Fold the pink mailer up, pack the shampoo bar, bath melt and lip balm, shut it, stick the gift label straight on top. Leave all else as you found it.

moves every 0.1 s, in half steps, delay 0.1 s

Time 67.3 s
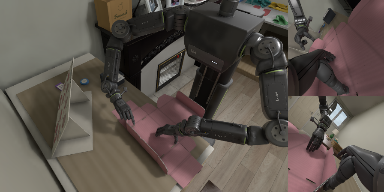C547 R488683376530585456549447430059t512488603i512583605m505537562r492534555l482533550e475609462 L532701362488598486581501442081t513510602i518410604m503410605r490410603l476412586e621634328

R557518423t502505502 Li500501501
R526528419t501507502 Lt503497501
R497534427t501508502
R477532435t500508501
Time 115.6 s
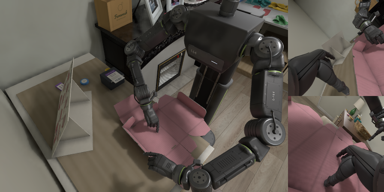C547 R515701381500600500549500413052t512495605i512583606m505538553r491535547l482535543e490643472 L511673318456585530571553453062t512511603i513411604m505463563r492466558l482468553e607632328

L499502502t500498501i499506502l500499497
L497522501t500495502
L498550499i500505501r500500499
L499572502500502500500t500497501e464518522
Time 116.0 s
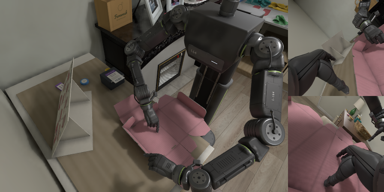C547 R515701381500600500549500413052t512495605i512583606m505538553r491535547l482535543e490643472 L511676318456585530571553453055t512507604i512417606m505463562r491466556l482467550e605633329

L506582506500504500500t500489502i500511502m500500499r500500498l500500499
L514560516498508499500t500498500i500501500m501500500r500499500l500501500
L525532523498510499500i500498500r500500501
L533504533498514499500r500500501
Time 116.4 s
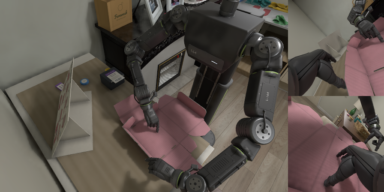C547 R515701381500600500549500413052t512496605i512583606m505538553r491535547l482535543e490643472 L512686320457585531569553451048t512502605i512420606m506463562r492466555l482467550e602636332

L537488538500516500500t501503499i500497499
L535482549500518500500m499500500
L527480561500520500500t501502500
L518482576500522500500t501501500
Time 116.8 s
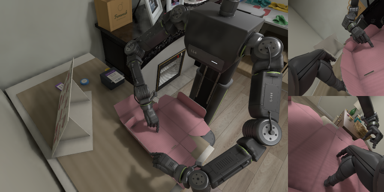C547 R515701381500600500549500413052t512496605i512583606m505538553r491535547l482535543e490643472 L517684327460585534565552444051t512506604i513420606m505463562r492466556l482468550e609637331

L503482588502522501500t502500500e517500496
L480492594502516501500
L455504595t503497501
L438518574t504495502
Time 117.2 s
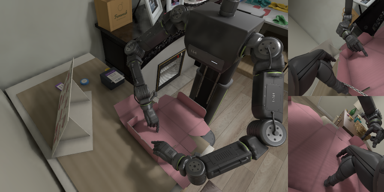C547 R515701381500600500549500413052t512496605i512582606m505538553r491535547l482535543e490643472 L515682342463585538559553438056t512510603i513420607m505463562r492466556l482468550e611637331

L428532549t502493502
L429540518t502492502
L436542499t500493501
L467526507500500500500
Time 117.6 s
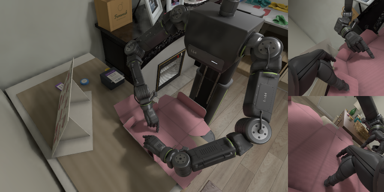C547 R515701381500600500549500413052t512496605i512583606m505538553r491535547l482535543e490643472 L506687345463585539558553439049t515504605i513420607m505463562r492466556l482468550e599640336

L503506525t498497500
L541476543498500499500e568498475
L566448550498500499500t497500500e603484459
L578428541491500492500t498501500
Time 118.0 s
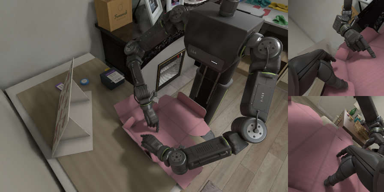C547 R515701381500600500549500413052t512496605i512583606m505538553r491535547l482535543e490643472 L508686350464585538559552438047t514501605i513420607m505463562r492466556l482468550e604640334

L583422530485500483500i500496499
L591432514477500476500t500497496i500501496
L603450502474500474500t500491490i500506490
L617480492476500475500t500489486i500508488
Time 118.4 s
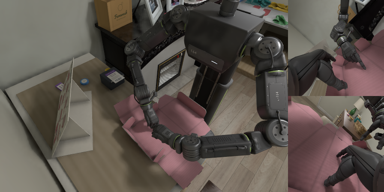C547 R515701381500600500549500413052t512496605i512583606m505538553r491535547l482535543e490643472 L522676353472592528563540434041t513497602i513424604m505463562r492466556l482468550e619630326

L627506487480502480500t500490489i500509488
L632526483485504483500t500497498i500503498
L637536484488506485500t500495499i501507498m500500499r500500499l501499499e600458500
L635544483488506485500t500498499i500502498m501500500r500500499l501500500
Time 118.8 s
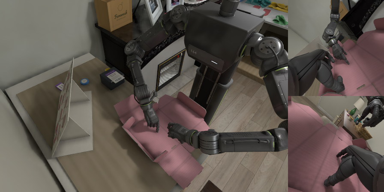C547 R515701381500600500549500413052t512496605i512583606m505538553r491535547l482535543e490643472 L542678350481596519566527430029t513489593i513431595m505463562r492466556l482468550e634623324

L632552483487506487500r500499500
L609572487490506489500t500500498i500500498m500500501r500500501
L579594492494504491500
L545600496i500501500
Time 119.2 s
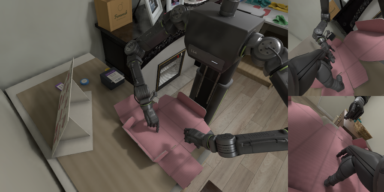C547 R515701381500600500549500413052t512496605i512582606m505538553r491535547l482535543e490643472 L559688348487598514565519427026t513487591i513434591m505463563r492466556l483468550e645620325

L523590498
L509564501
hold
hold
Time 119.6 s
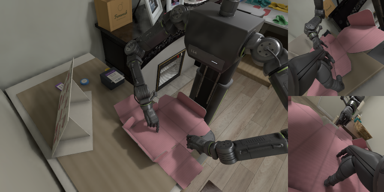C547 R515701381500600500549500413052t512496605i512582606m505538553r491535547l482535543e490643472 L562699348488598514565518426026t513487590i513434591m505463563r492466556l483468550e644625327

L500504500498500499500
hold
hold
L499510502497500498500
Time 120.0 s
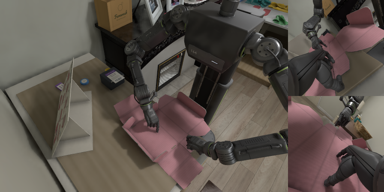C547 R515701381500600500549500413052t512496605i512582606m505538553r491535547l482535543e490643472 L562700348489598513565517426026t513487590i513434591m505463563r492466556l483468550e644625327

L498520503493500496500
L496528507
L493528507
L491520511
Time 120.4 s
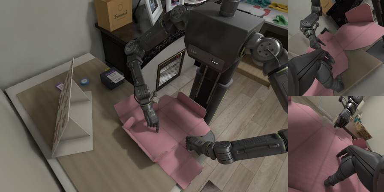C547 R515701381500600500549500413052t512496605i512582606m505538553r491535547l482535543e490643472 L562703348490599511565514426026t513487590i513434591m505463563r492466556l483468550e643626327

L489512514
L486506517
L486504517t502500500
L490502512505500503500
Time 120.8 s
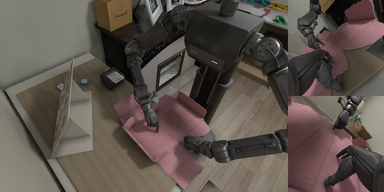C547 R515701381500600500549500413052t512496605i512582606m505538553r491535547l482535543e490643472 L561704350491599510566514426026t513488590i513434591m505463563r492466556l483468550e641627327

L493500510510500507500t502499500
Rt501515501i501486502r500501499 L495494508512500510500
L495488508512500510500t502497500
L495480508512500510500t501496500
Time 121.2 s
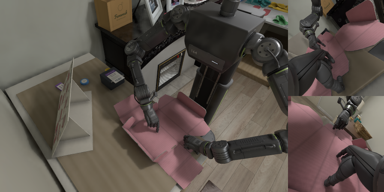C547 R516701381500600500549500413051t512496605i512581606m505538553r491536547l482535543e490643472 L560703350487598514565519426028t514490591i513434591m505463563r492466556l483468550e642628328

Rt501514502i501488502 L493472510511500509500t501495499e508492498
Rt501511501i501491501 L491464513509500508500
Rt501510501i501493501 L487460516507500507500t501493498
Ri501492501 L484460521508500505500t501492497
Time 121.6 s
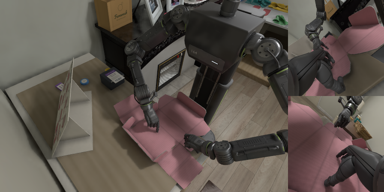C547 R516701381500600500549499413051t512496604i512581606m505538553r491536547l482535543e490643472 L560699351483597519564525428030t514491592i513434591m505463563r492466556l483468550e644627328

Rt501509501i501493501 L482460524
Rt501506501i500496501r500500501 L478462526507500504500t500491497
Rt502504501i501499500m500500502r500500502l500500501 L477466528506502506500t499492497
Rt502503501i501500500m500499503r500499503l500499502 L485468519507502507500
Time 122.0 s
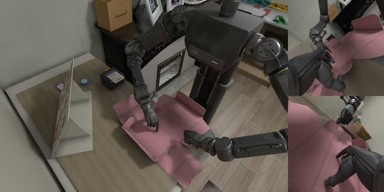C547 R516701381500600499549499413049t511497604i512579606m505538553r491536548l482535543e490643472 L558692353481596521564528428026t516487590i513434591m505463563r492466556l483468550e644625327

Rt502502501i501501500m500499504r500499503l501499503 L497474505508502505500t499494498
Rt502501501i501502500m500499503r500499503 L513492484512500508500t499497499
Rt502500500m500500503r500499503l501499502 L526504467511500509500t498500500
Rm500500503l500499502 L526510467509498508500t498504502
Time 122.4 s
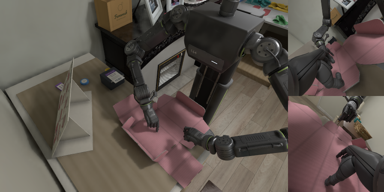C547 R515701381500600500549500413047t511498605i512580606m505537558r492534552l482534546e490643472 L558690353478594526562534429020t514482588i513434591m505463563r492466556l483468550e646625328

Rt501504500i500497500m500500502 L517508480506500506500t499505502
Rt501505501i500496501m500500499r500501499l500501499
Rt502503501i501498501m500500498 Lt500502501
Rt502502500i501499500
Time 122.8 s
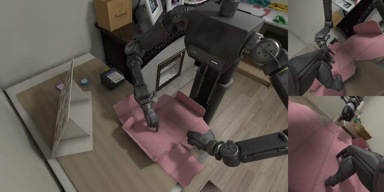C547 R515701381500600500549500413048t511498605i512580606m505537558r492535552l482534547e490643472 L560691350475593528561538430025t513486590i513434591m505463563r492466556l483468550e648625329

Rt502502500
Rt502507501i501495500 L500502500
Rt502513502i501491501m500500499r500500499l500500499 L500516500
Rt502511502i501493501m500500498r500500498l500500498 L502532501502498501500
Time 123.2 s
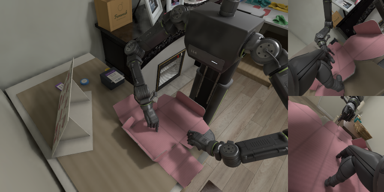C547 R515701381500600500549500413048t511497605i512578607m505537557r492535551l482534546e490643472 L560691350475593528561538430025t513486590i513434591m505463563r492466556l483468550e648625329

Rt502510501i501494500m500500497 L503544502503498502500
Rt502513501i501491500r500500498l500501498 L503548502503498502500
Rt502516501i501488500m500500498r500501498 L498548506503498502500
Rm500501498 L495542511e486522507
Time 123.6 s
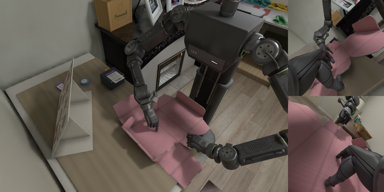C547 R515701381500600500549500413047t511497605i512578607m505537554r492535549l482535544e490643472 L561698351474592530561540432025t513486590i513434591m505463563r492466556l483468550e646629330

Rt502514502i501490501r500501498l500500499 L488522518501498503500
Rt502509501i501492501 L479496525500498500500
Rt502506501i501495501 L469464537493498496500
Rt502503500i501498500m500500501r500500501l501500501 L457444548488500490500
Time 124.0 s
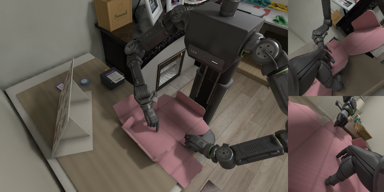C547 R515701381500600500549500413047t511499605i512579606m505538553r492536547l481535543e490642472 L558699354473592529562540432025t513487591i513434591m505463563r492466556l483468550e645631330

Rt502502500i501499500m500500502r500499502 L444442564480500483500
Rt501501500i501500500m500499503r500499503l501499502 L435454575476500478500
Rt501500500i500501500m500499504r500499503l500499503 L431478581e421492475
Rr500499503l500499503 L429502580
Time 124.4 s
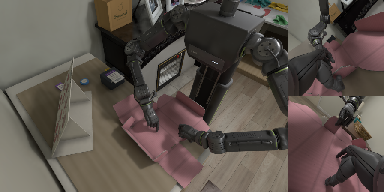C547 R515701381500600500549500413047t511499604i512580606m505537557r492535550l482534545e490642472 L549693365484597519565525428026t513487591i513434591m505463563r492466556l483468550e637627326

Rt501499501m500500503r500499503l500499503 L441526569
Ri501502500m500500503 L451544557497500498500r500500499
Rt502498500r500500502 L464554541497500498500
Rt502500500i501501500l500500501 L475552531495500497500
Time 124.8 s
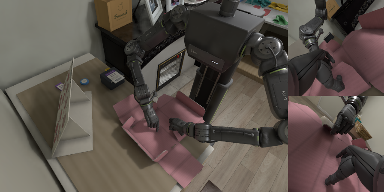C547 R515701381500600500549500413046t511499606i512579606m505536560r492534553l482533548e490642472 L542698373485597517566523428026t513487591i513434591m505463563r492466556l483468550e626632327

Rt501505500i501496500 L485538519
Rt501510501i501490501m500500498r500500498l500501498 L492520512
Rt501511501i501489501m500500497 L495488508497500498500
Rt502507501i501493501l501501498 L492462509495500497500
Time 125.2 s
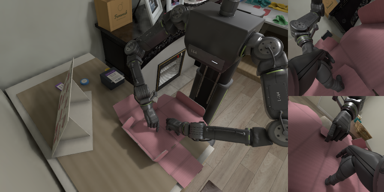C547 R515701381500600500549500413047t511499605i512579606m505537558r492534552l482534546e490642472 L540701376486598515566520427025t513487590i513434591m505463563r492466556l483468550e623634328

Rt502505501i501496501m500500497r500500498l501501498 L499432497t501500500
Rt502503500i501498500r500500498 L514410483498500496500
Rt501501500i500499500r500501498l500500499 L528398468e540436471
R501518506t501500500i501500500m500500501r500501500l500499501 L537400455499500497500
